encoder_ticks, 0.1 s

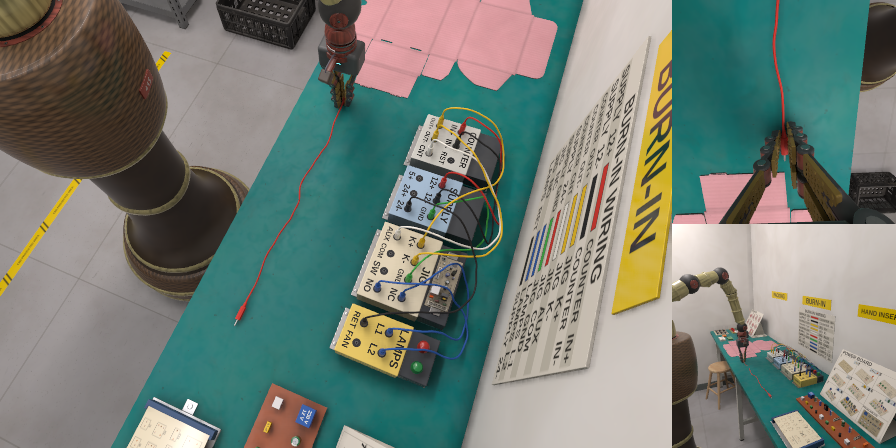R joints -10 65 2 96 6 17 -70, 612 112 19, 0 3 -100, -96 27 1, 10. Torso joints 408. Base. Camera 711 -587 895, -8 38 -92, 99 11 -5
1934,2788,2071,3137,2118,2241,1248,10,408,0,0,2048

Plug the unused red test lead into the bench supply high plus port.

1934,2775,2073,3147,2111,2234,1251,6,408,0,0,2048
